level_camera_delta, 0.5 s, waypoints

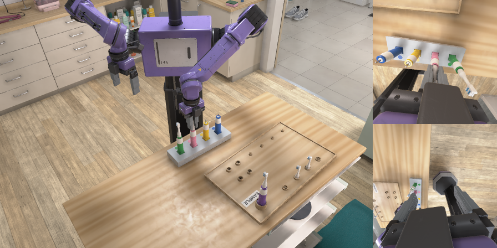R -260 639 972, 0 100 0, -79 0 61, 94. L -17 853 979, 0 100 0, -84 0 -55, 14. Base. Camera 1004, -3 65 76, 100 5 0

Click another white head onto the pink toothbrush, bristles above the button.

R500500500 L500498500500500500516
